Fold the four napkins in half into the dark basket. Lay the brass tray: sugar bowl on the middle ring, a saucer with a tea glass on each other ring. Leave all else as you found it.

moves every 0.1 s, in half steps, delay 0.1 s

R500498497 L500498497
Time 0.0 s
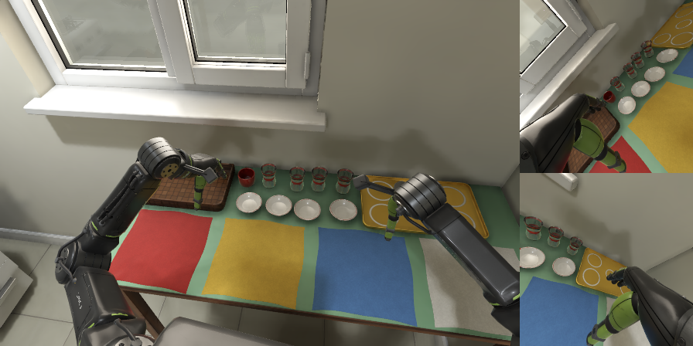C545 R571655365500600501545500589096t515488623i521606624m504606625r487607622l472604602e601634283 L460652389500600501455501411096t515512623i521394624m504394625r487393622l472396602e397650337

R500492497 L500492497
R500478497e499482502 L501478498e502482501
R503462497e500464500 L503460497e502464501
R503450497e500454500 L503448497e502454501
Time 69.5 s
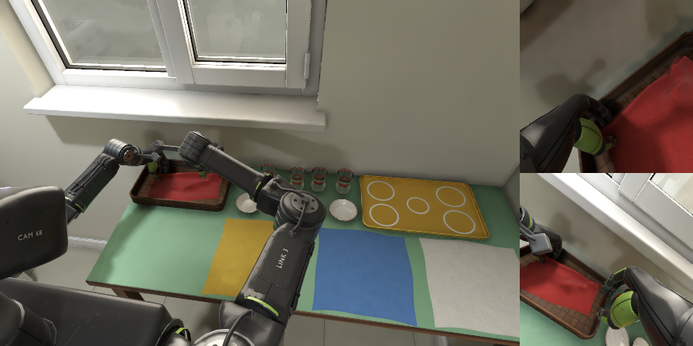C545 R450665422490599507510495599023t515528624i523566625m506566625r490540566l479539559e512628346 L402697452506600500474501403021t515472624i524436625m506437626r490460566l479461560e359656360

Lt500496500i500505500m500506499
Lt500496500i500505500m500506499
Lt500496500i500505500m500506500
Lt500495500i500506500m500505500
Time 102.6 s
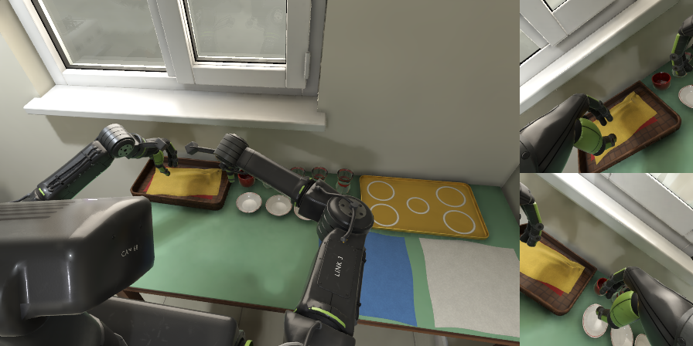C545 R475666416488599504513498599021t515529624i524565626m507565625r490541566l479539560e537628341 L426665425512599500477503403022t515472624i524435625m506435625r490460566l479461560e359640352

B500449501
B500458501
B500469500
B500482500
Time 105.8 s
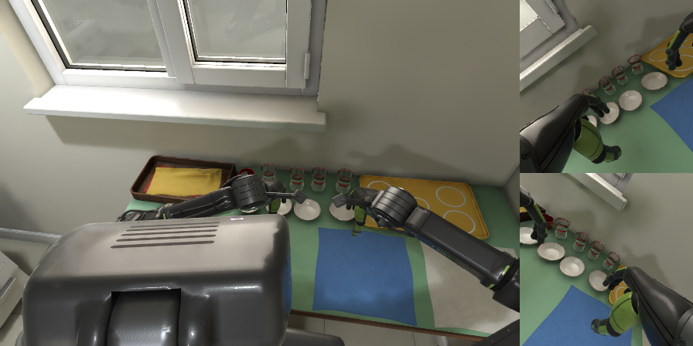C545 R555671375488599504513497599065t515507624i524587626m507587625r490541566l479539560e607628291 L505672385512599500477503403064t515493624i524414625m506414625r490460566l479461560e420651354

R558514452 L559518451
R555518453 L557518454
R551524454500502500500 L551524454
R544530456 L547528456
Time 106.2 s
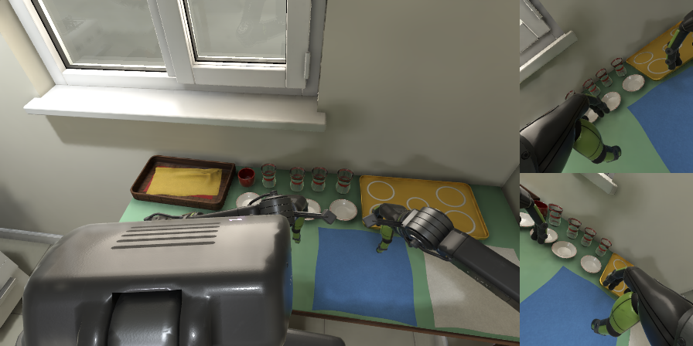C545 R568675365488599504513497599065t515507624i524587626m507587625r490541566l479539560e612624274 L519677374513599500477503403064t515493624i524414625m506414625r490460566l479461560e433653353

R538534459 L541532459
R536538462 L537536464
R532540467 L532536467e532510485
R526538470 L529534467e527498494
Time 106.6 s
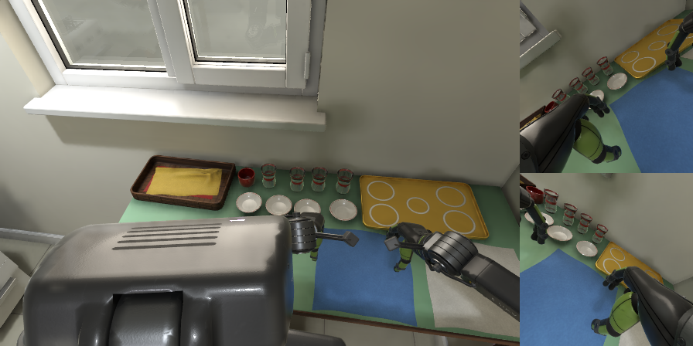C545 R577683356488599504513497599065t515507624i524587626m507587625r490541566l479539560e613621263 L529684365512599500477503403064t515493624i524414625m506414625r490460566l479461560e442657349

R521532473 L524528473e524488500
R517526478 L518522479e519486503
R509514487 L509512487e513490503
hold
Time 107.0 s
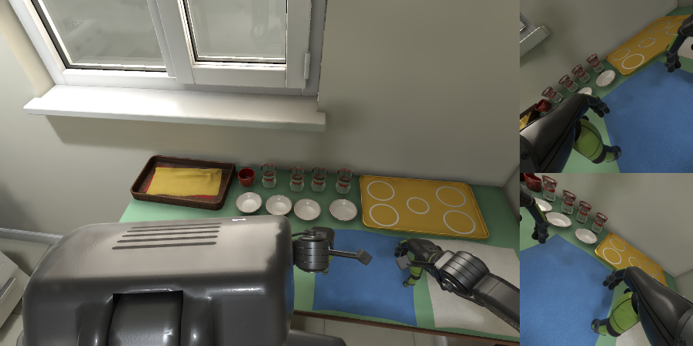C545 R583691351488599505513497599065t515507624i524587626m507587625r490541566l479539560e613619258 L534691360513599500477503403064t515493624i524414625m506414625r490460566l479461560e447656348

hold
hold
hold
hold
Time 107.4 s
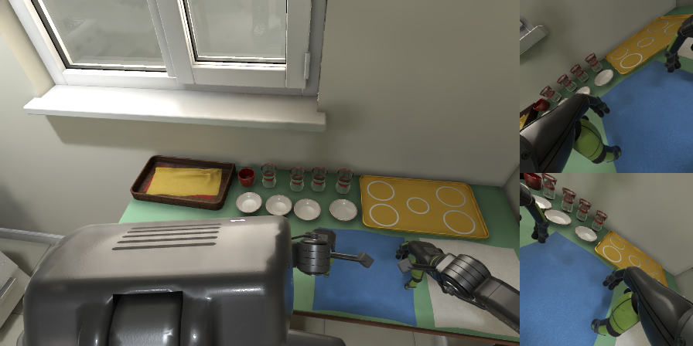C545 R583692350488599504513497599065t515507624i524587626m507587625r490541566l479539560e613619257 L535692359513599500477503403064t515493624i524414625m506414625r490460566l479461560e447656349

R496498499 L497498500
L494498500
R496496499
hold
hold
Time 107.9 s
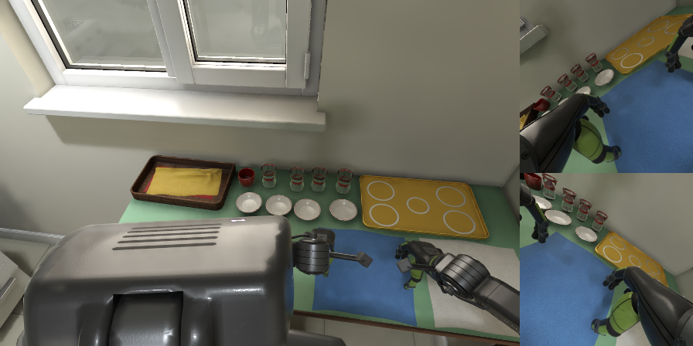C545 R583691350488599504513497599065t515507624i524587626m507587625r490541566l479539560e613620258 L534692359513599500477503403064t515493624i524414625m506414625r490460566l479461560e447656349

R498498499
R498500499 L498500499
R498504499 L498504499e503492503
R498508499 L498510499e503488505
R498512499 L498512499e503490505
R497514497 L498514499e503496503
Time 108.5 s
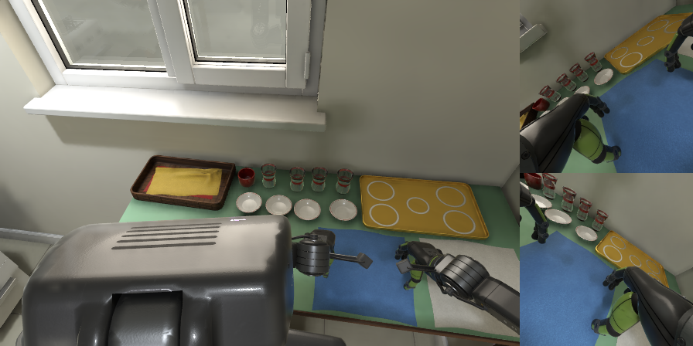C545 R583693350488599504513497599065t515507624i524587626m507587625r490541566l479539560e613620258 L534693359513599500477503403064t515493624i524414625m506414625r490460566l479461560e447654349

R498514499 L498514499
R500514497 L498516499
R500514497 L500516497
R498512499 L500512497
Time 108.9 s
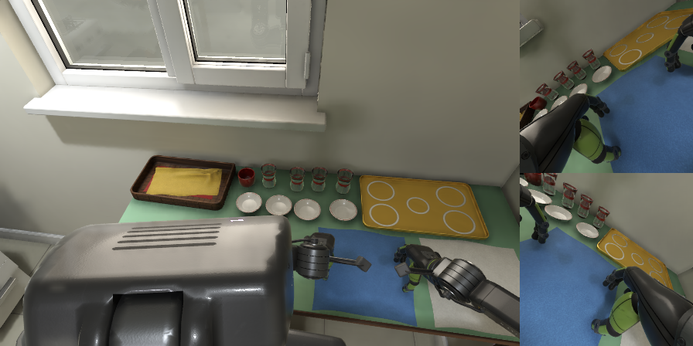C545 R583696350488599504513497599065t515507624i524587626m507587625r490541566l479539560e613621259 L535697359513599500477503403064t515493624i524414625m506414625r490460566l479461560e446655349

R498510499 L498510499
L498506499
R497504497
hold
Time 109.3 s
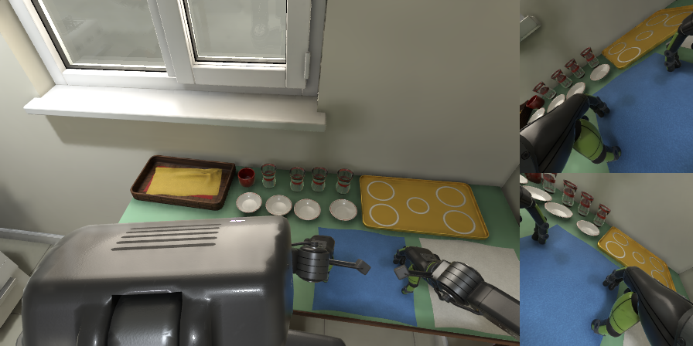C545 R583698350488599505513497599065t515507624i524587626m507586625r490541566l479539560e613622259 L535699359513599500477503403064t515493624i524414625m506414625r490460566l479461560e446656349

Rt500501500m499500500
hold
Rt500506500i500497500m500495500 Lt500495500i500505500m500505500
hold
Ri500496499 Li500505500m500505500
Ri500496499m500495500 Lt501495500i500505500m500505500
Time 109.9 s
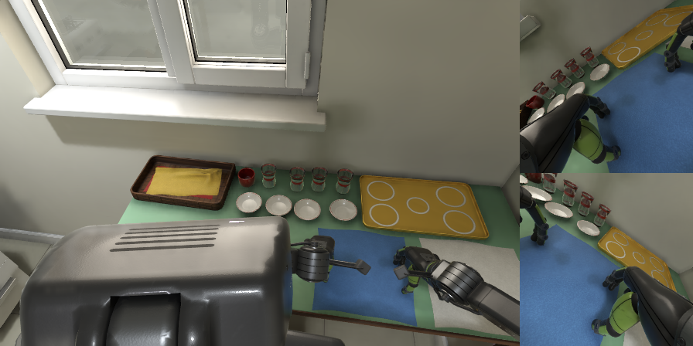C545 R583698350488599505513497599061t515509624i524584626m507585625r490541566l479539560e613622260 L535699359513599500477503403059t514492624i524418625m506417625r490460566l479461560e447656349

Rt500505500i500495500 Li500505500m500505500
Ri500495500m500495500 Lt501500500i500505500m500505500
Ri500495500 Li500505500m500505500
Rt500505500i500495500m500495500 Li500505500m500505500
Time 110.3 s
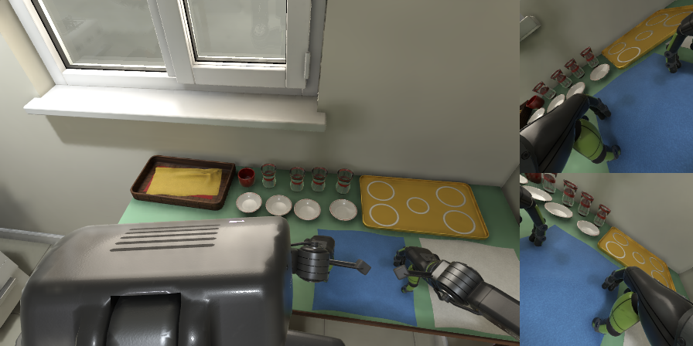C545 R583698350488599505513497599056t515510624i524578625m507584625r490541566l479539560e613622259 L535699359513599500477503403054t515492624i524424625m506421625r490460566l479461560e447656349

Ri500495500 Li500505500m500505500
Rt500505500i500495500m499500500 Li500505500m500505500
Rt500501500i500495500 Li500505500m500505500
Ri500496500 Li500505500m500506500
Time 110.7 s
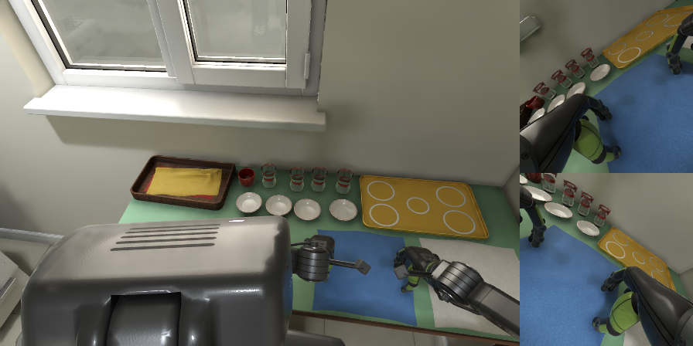C545 R583698350488599505513497599052t515510624i524572625m507583625r490541566l479539560e613622259 L535699359513599500477503403051t515492624i524430625m507423626r490460566l479461560e447656349

Ri500496500 Li500505500
Ri500496500 Li500505500m500506499
Ri500496500 Li500505500m499507499
Ri500496500 Li500505500
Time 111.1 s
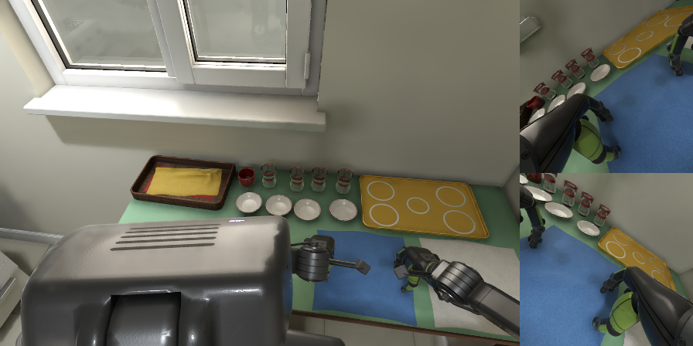C545 R583698350488599505513497599049t515511624i524567625m506583625r490541566l479539560e613622259 L535699359513599500477503403046t515492624i524437625m507426626r490460566l479461560e447656349

Ri500496500 Li500505500m500505500
Ri500496500 Li500505500m500505500
Ri500496500 Li500505500m500505500
Ri500495500 Li500506500m500506500
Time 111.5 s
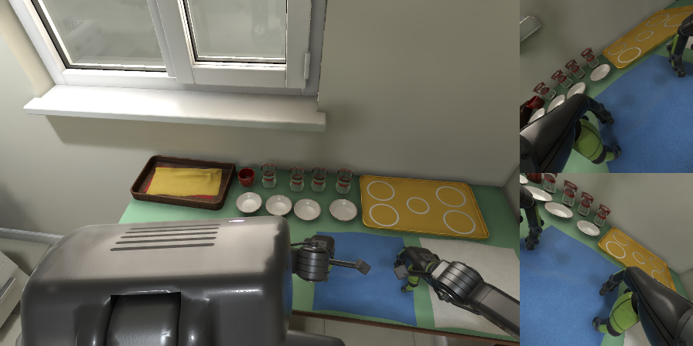C545 R583698350488599505513497599047t514511624i524562625m506583625r490541566l479539560e613622260 L535699359513599500477503403040t515492624i524443626m507430626r490460566l479461560e447656349

Ri500495500 Li500506500m500501500
Ri500495500 Li500506499
Ri500495500 Li500507499
Ri500495500 Lt500493500i499502499m500503499
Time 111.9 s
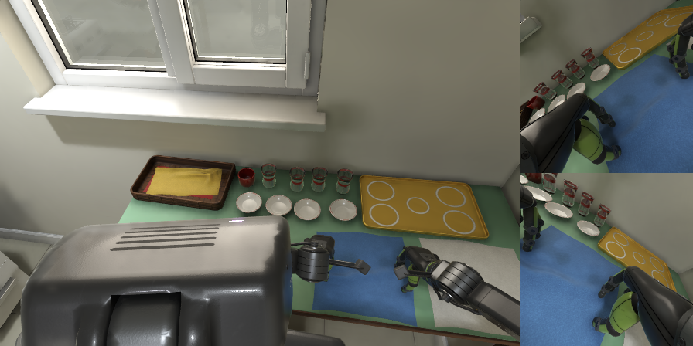C545 R583698350488599505513497599044t515511624i524556625m506584625r490541566l479539560e613622260 L535699359513599500477503403037t515492624i524449625m507431626r490460566l479461560e447656349

Ri499495500 Lt500488499i499502499m499506498r500499498l500499498
Ri499495499 Lt500485499i498503499m499508498r500500497l501500497
Ri500495499 Li499504499r500500497l501499497
Rt501505500i500499500m500499500 Lt501489499i499504499m500506499r500500497l501499497
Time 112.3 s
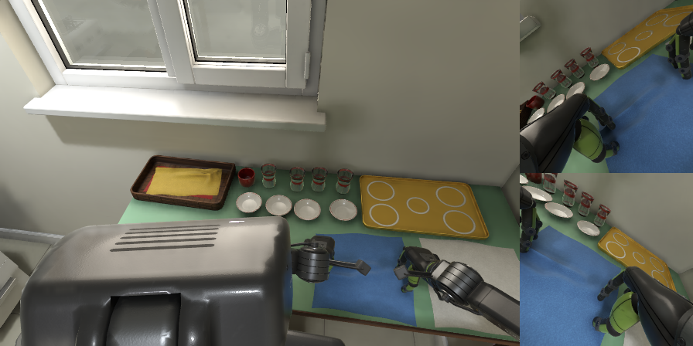C545 R583698350488599505513497599041t515511624i523550625m506584625r490541566l479539560e613622259 L535699359513599500476503403023t515483624i523453624m506436624r490460564l479461558e447656349

Rt501510500i499499500m500496500r500500499l500500498 Lt500491499i499504499m500505500r500500497
Rt501514499i498497499m500494500r500500497 Lt500492499m500505500r500500497l500500498
Rl501500497 Lt500493499m500504500r500500497l500500498
Rt501512498i499496498m500493499r500500497 Lt500494499m500504499l500500498
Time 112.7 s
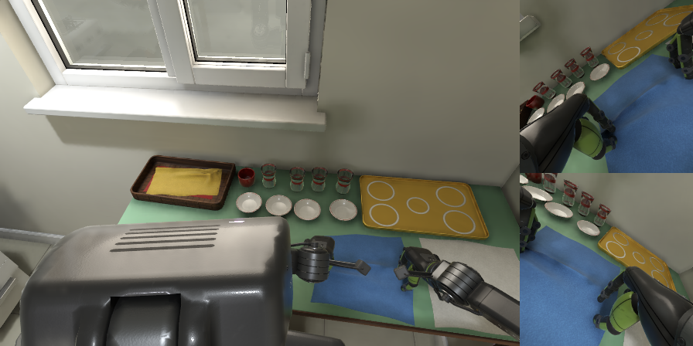C545 R583698350488599505513497599031t515518624i522547625m506582625r490541564l479539558e613622259 L535699359513599500477503403009t515474623i521458622m506442624r490460561l479460555e447656349

Rt500507499i500496498m500493499r500500497l501500497 Lt500495499m500504499r500499497l500499498
R498502496 Lt500495500m500504500l500499498
Rt500503500i500498500m499494500r500500497l500500498
Rt500503500m499494500l500500498 Lt500495500m500504500r499499498l500499498
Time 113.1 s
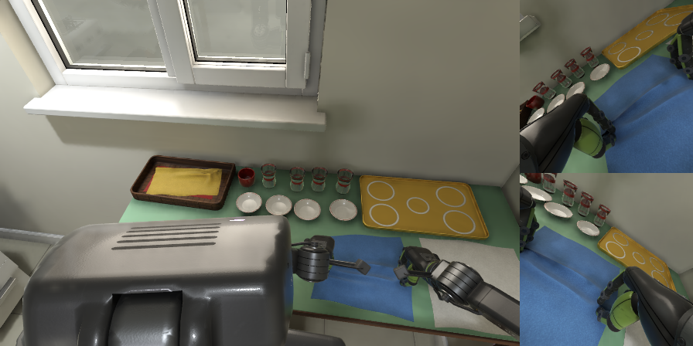C545 R583699351488599505513497599018t516527623i522543623m507578624r490540561l479539555e613622260 L535699359513599500477503403004t515471623i521459622m506445624r491459558l479459552e446656349

Rt500503500r500501497l500500498 Lt500495499m500505499
Rt500504500m500493500l500501498 Lr499499499
Rt500504500r500501498 Lt500495499r500498499
Rt500504499m500494499l500501499
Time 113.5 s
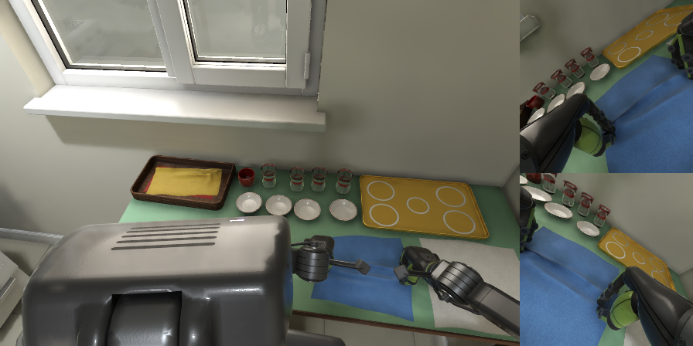C545 R583698351488599505513496599013t516530623i522542623m506575625r490541558l479540552e613622260 L535699359513599500477503403001t515469623i521458622m506447624r490458556l478458551e446656349

Rm500493499r499501499l500501499 Lr500499500
Rt500503499r499501499 Lm500503499
Rl500501499
Rr500501499
Rt500503500 Lt501495499
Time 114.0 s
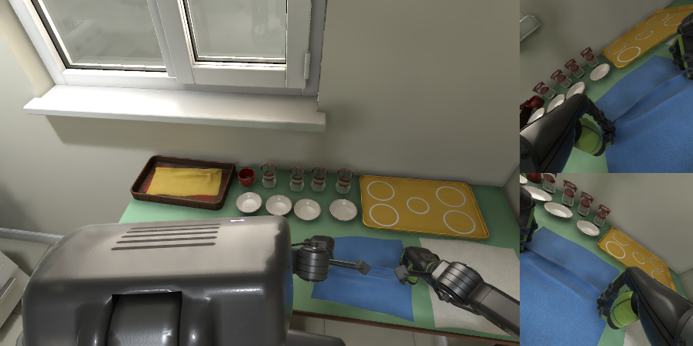C545 R583699351488599505513497599009t516532623i522543623m507571624r490543556l478542551e613622260 L535699359513599500477503403001t515469623i521458623m507448624r490457556l478458551e446656349

hold
Rm499496500
Rt500503499
Lm499503499
Rt500503499
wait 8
Rt501509497i498496498m500493498r500500501l500500501 Lt501489497i499503499m500506498r500500501l500500501
Rt502517494i497492496m500489497 Lt502481493i498506497m500509495
Rt502517494 Lt502480493i498507497m499509495
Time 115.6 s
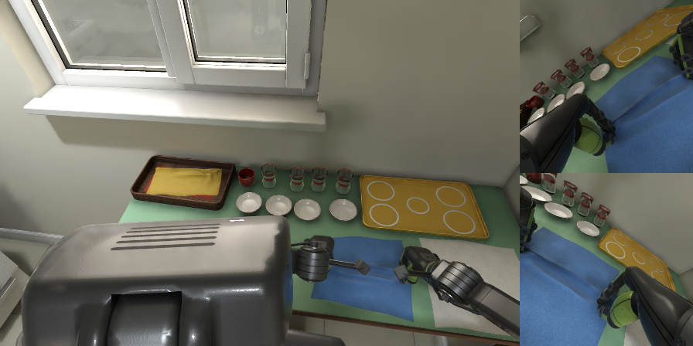C545 R583698351488599505513496599007t515534623i522544623m506569624r490543556l478542551e613622260 L535699359513599500477503403000t515468623i521458623m506449624r490457556l478458551e446656349

Rt502512496i498493497m500496499r500500499l500500499 Lr500500499
Rt502504499i499495498m500502501r500501499
Rt502500500i500496498m500504501 Li499508496m500508496
Rt503502499m500502501 Ll500500499
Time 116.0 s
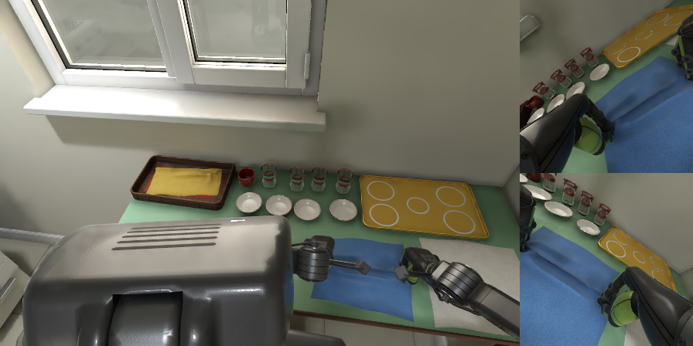C545 R583699350488599504513497599000t513539621i522545624m506561622r490543556l478542551e613622260 L535699359513599500477503403000t514465622i520458623m504451623r490457556l478458551e446656349

Rt502502500i499497499m500502501
Lt504482493i497506497m500508496
Li497505497
Rt503507498i498496498m500499500 Lm501508496
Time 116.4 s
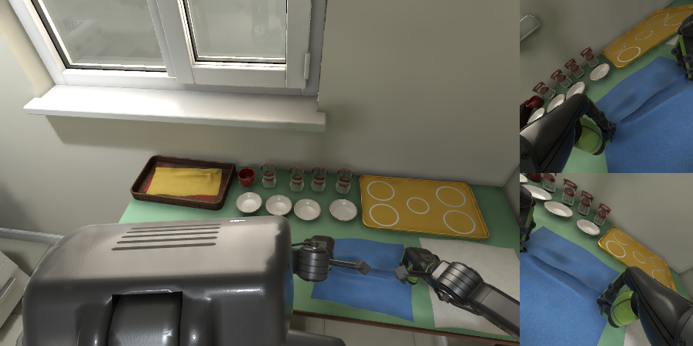C545 R583699350488599504513497599001t513537622i523543623m506562623r490543556l478542551e613622259 L535699359513599500477503403000t514465622i522459622m504452623r490457556l478458551e446656349

Rt503510497i498495498m500498500
Rt503512496i498493497m500497499
Rt504514495i498493497m500496499
Rt503506498i498496498m499500500
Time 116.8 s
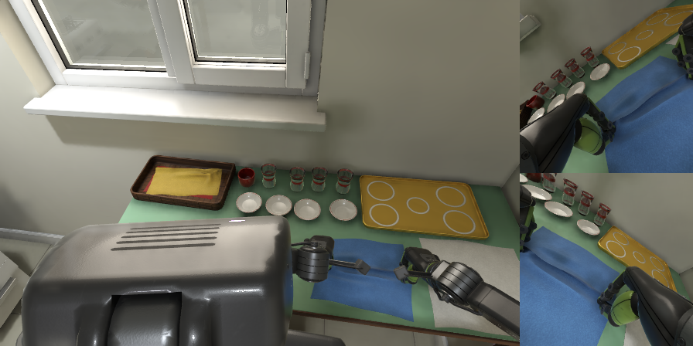C545 R583699350488599504513497599000t513539622i523544623m506561623r490543556l478542551e613622260 L535699359513599500477503403000t514465622i522459622m507452623r490457556l478458551e446656349

Rt502501500i498498499m500503501
hold
hold
hold
R498494499m500501501 L498494499
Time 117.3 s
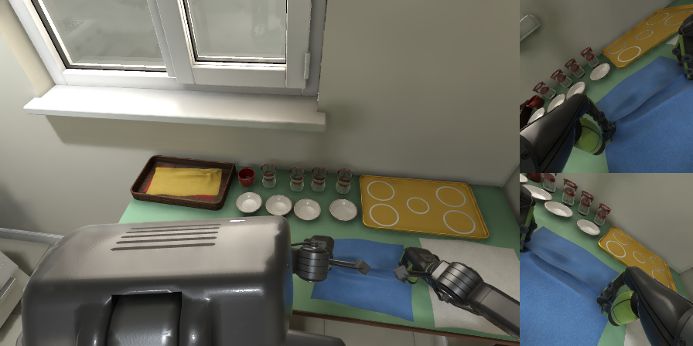C545 R583699350488599504513497599000t513539622i523545624m506561623r490543556l478542551e613622260 L535699359512599500477503403000t514465622i522459622m507452623r490457556l478458551e446656349

R498488499 L498488499
R498482499 L500482497t503482493
R497478497t503505499i498495498m500499500l501500500 L500476497
R497476500t502499503i501502501m500499502r500497510l501497509 L498474499
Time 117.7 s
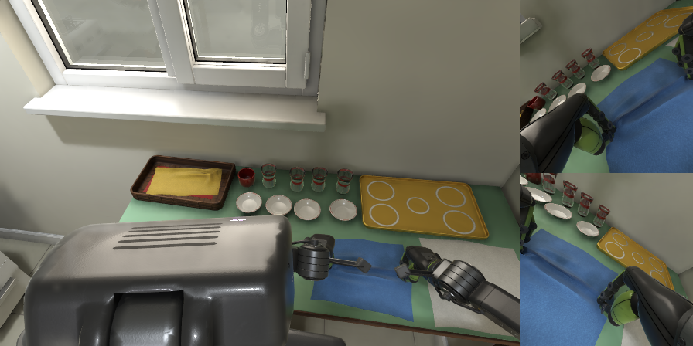C545 R583697350488599504513497599000t513539622i523545624m506562624r490543556l478542551e613621259 L535697359512599500477503403000t514464622i522460622m507452623r490457556l478458551e446655349

R497478500m500498502 L497476500
R498482499t502501501m500498501 L497482500
R498484499t501505500m500495500 L498486499
Rt501505500i500501500m500495500 L500490497
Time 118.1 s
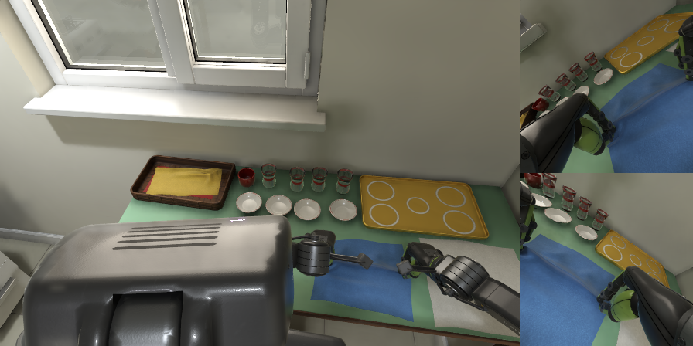C545 R583693350488599504513497599000t514539624i524547625m506560625r490540566l478539559e613620258 L535693359513599500477503403000t514464622i522460622m507452623r490457556l478458551e447654350

Ri500503500m500495500 L498494499
Rm500495500
Rm500495500 L498498499
Rt502504498i500501500m500499499
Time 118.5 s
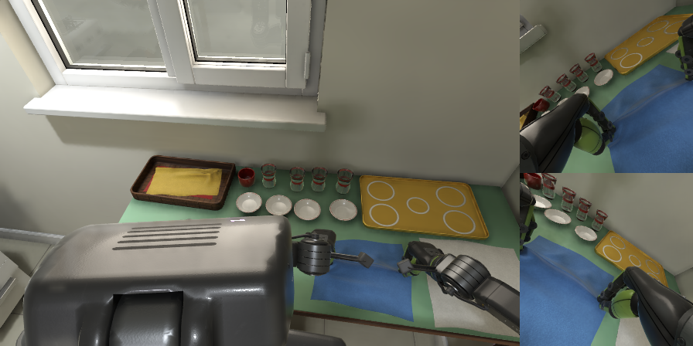C545 R583692350488599504513497599000t514541625i524548625m506554625r490541566l478539560e613620257 L535692359513599500477503403000t514464622i522460622m507452623r490457556l478458551e447653350

Rr500500499l501501499
Rt502505498
Rt502506499m500499500r500500497l500501498
Rm500499500r500500497l500500497
Rr500500497
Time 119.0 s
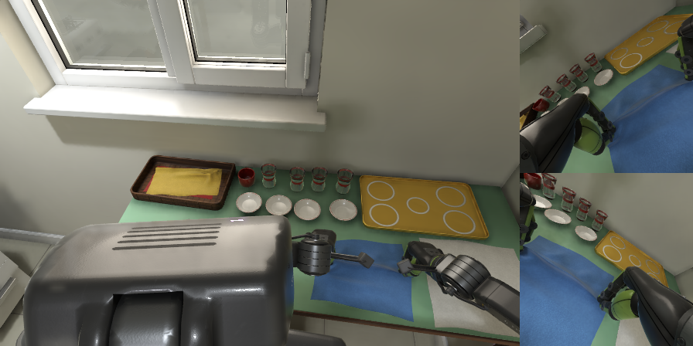C545 R583692350488599504513497599000t514542624i523548625m506554625r490541564l479540558e613620258 L535692359513599500477503403000t514464622i522460622m507452623r490457556l478458551e447653350

R497494497500500497500t502503499i500504501m500501500r500500499
R495492496498500493500t501491501i502513502m500511501r500500501l500500501
R495492496498500493500t501478500i503524502m500521501r500500502l500500502
Rt501476500i501525501m500517500r500500502l500500503
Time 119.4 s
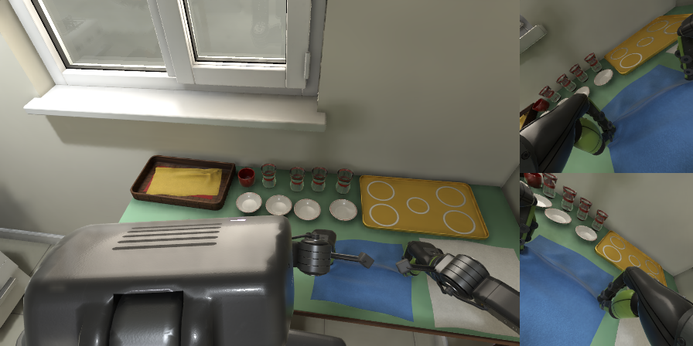C545 R583692350490599504513498599000t514541625i523550626m506556625r490540562l479540556e613620258 L535692359513599500477503403000t514464622i522460622m507452623r490457556l478458551e447653350

R497496497t501482499i499515498m500514499r500500502
Ri498510498r500500502
Rm500504500
hold
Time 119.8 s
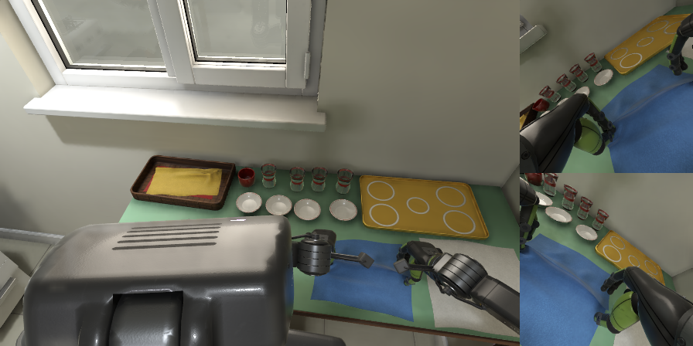C545 R583691349492600503513498599042t515517624i524574626m506576625r490540565l478539559e613620258 L535692359513599500477503403000t514464622i522460622m507452623r490457556l478458551e447653350

Rt500499500
R498500499
R498506499
R497514497
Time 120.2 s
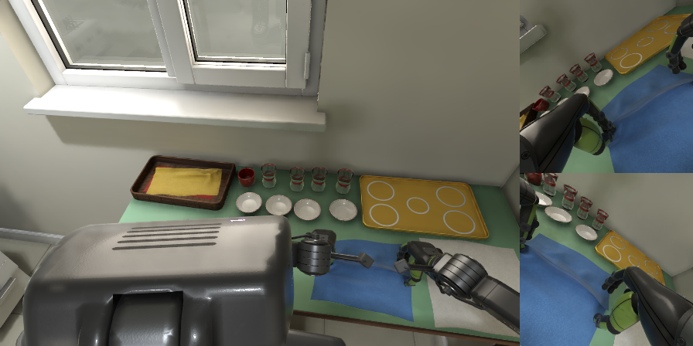C545 R583692350492600503513498599046t515516624i523577626m506578625r490540566l479540559e613620258 L535692359513599500477503403000t514464622i522460622m507452623r490457556l478458551e447653350

R497518497
R497518497
R497518497
R498518499
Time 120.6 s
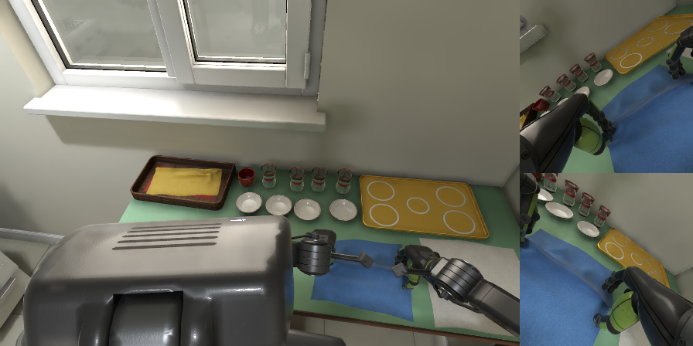C545 R583696349492600503513498599046t515516624i523577626m506578625r490540566l479540559e613621259 L535692359513599500477503403000t514464622i522460622m507452623r490457556l478458551e447653350

R497514500
R497508500
hold
hold
hold
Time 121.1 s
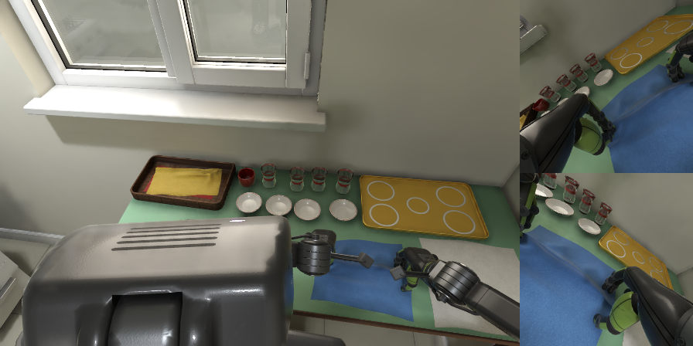C545 R583698350492600503513498599047t515515624i523577626m506577625r490540566l479540559e613622260 L535692359513599500477503403000t514464622i522460622m507452623r490457556l478458551e447653350

Rt500505500i500495500m500496500
hold
Ri500494500m500495500
Rt500506500i500494500m500495500
Ri500494500m500495500
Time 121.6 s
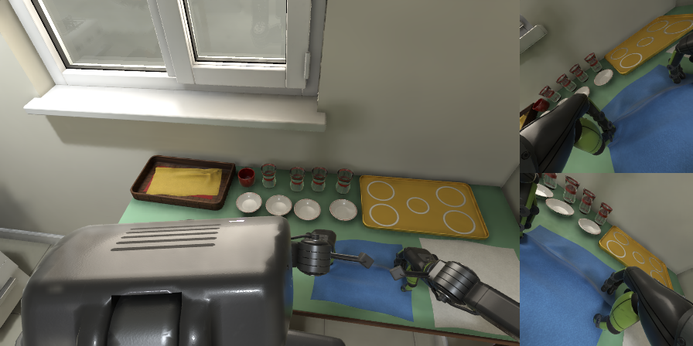C545 R583698350492600503513498599042t515516625i523572626m506574625r490540566l479540559e613622260 L535692359513599500477503403000t514464622i522460622m507452623r490457556l478458551e447653350

Rt500501500i500494500m500495500
Ri500494500m500495500
Ri500494500m500495500
Ri500493500m500495500
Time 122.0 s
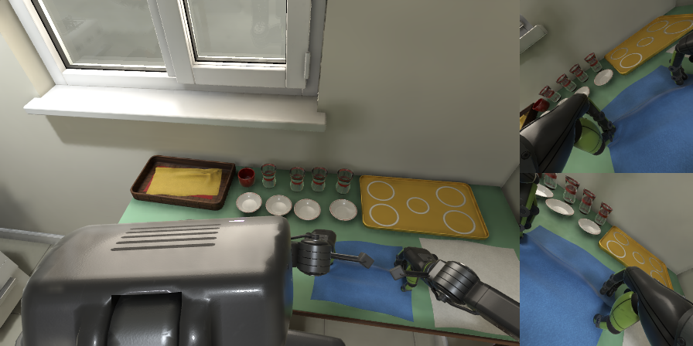C545 R583698350492600503513498599037t515515625i523565626m506570625r490540566l479540559e613622260 L535692359513599500477503403000t514464622i522460622m507452623r490457556l478458551e447653350

R498504496i500493500m500495500
Ri500493500m500495500
Ri500492499m500499500
R497504495497500500500i500492499
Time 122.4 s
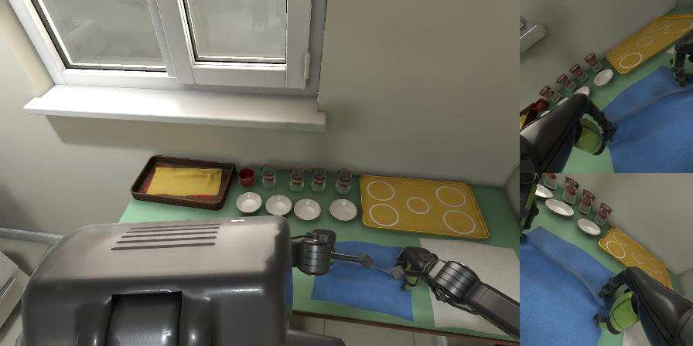C545 R583698350492600504513497599032t515515625i524557626m506567626r490540566l479540559e613622260 L535692359513599500477503403000t514464622i522460622m507452623r490457556l478458551e447653350

Ri500493499
Ri500494499
Rt501509499i499498499m500497499
Rt501521496i498493497m500491497r500500498l500500499
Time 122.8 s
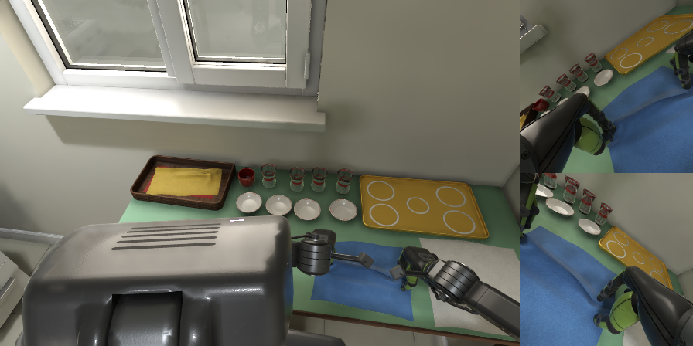C545 R583698350492600503513498599027t515516625i524549625m506568625r490540566l479540559e613622260 L535692359513599500477503403000t514464622i522460622m507452623r490457556l478458551e447653350

Rt503531492i496489495m499485495r500500497l501500497
Rt503530490i496488494m499485494
Rt502522492i496488494m499489496r500500497
Rt502522492i496487494m500493498r500500497l500500498
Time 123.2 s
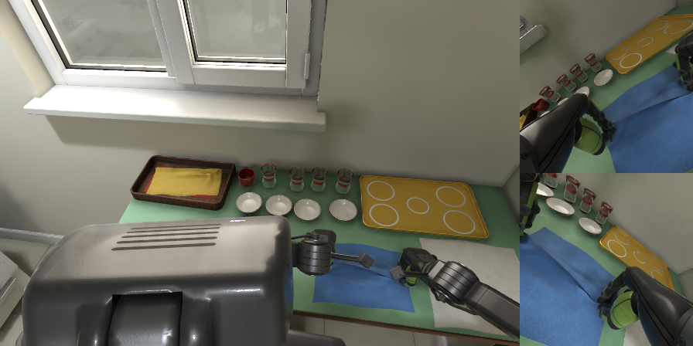C545 R583699349492600503513498599001t515534622i523545624m506554620r490540563l479540557e613622260 L535692359513599500477503403000t514464622i522460622m507452623r490457556l478458551e447653350

Rt503522492m500494499l500500498
Rt503523491m500493498r500500497l500500498
Rt504525490m500492497l500501498
Rt504525490m499491497r500501497l500501498
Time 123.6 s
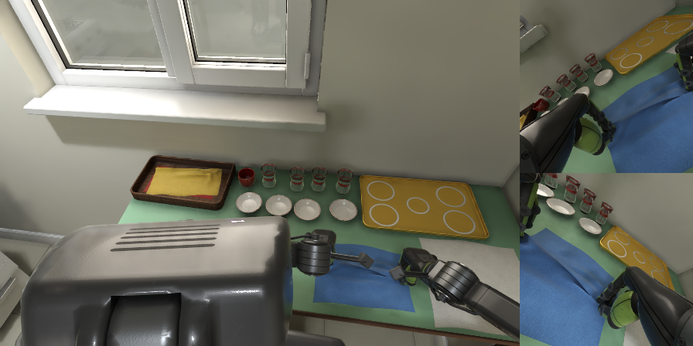C545 R582699349492600503513498599000t514535622i523545624m506552622r490540559l479540554e613622260 L535692359513599500477503403000t514464622i522460622m507452623r490457556l478458551e447653350

Rl500501498
R500500500t504526490m499491496l500501498
R500496500r499501499 Le502492504
R500492500502500501500l500501499 L498496499
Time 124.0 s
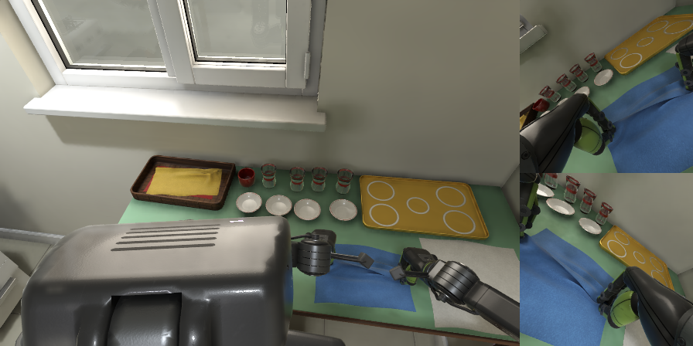C545 R583698349492600503513498599000t514535623i523545624m505551622r490541557l478541552e613622260 L535692359513599500477503403000t514464622i522460622m507452623r490457556l478458551e447653350

R500486500t505526489m500491496r499501499 L497494500e501484508
R500480500502500501500r500501499 Le502482510
R499478502 L497494497
R497478500500500503500m499491495
